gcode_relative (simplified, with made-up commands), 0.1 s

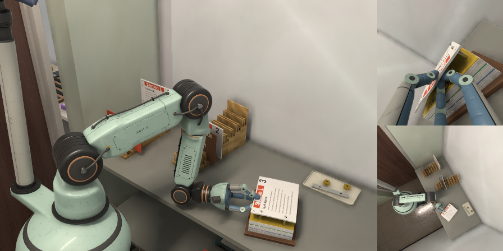R 369 -377 85, 37 -93 10, 0 -11 -99, 0, tips 0 -10 145, 6 5 145, -5 5 145. Base. Camera -505 -769 949, 67 52 -53, 61 -79 0

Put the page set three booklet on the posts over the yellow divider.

G91 G1 X-0.4 Y0.2 Z-0.1 A2.4 B0.8 C0.0 S18.5
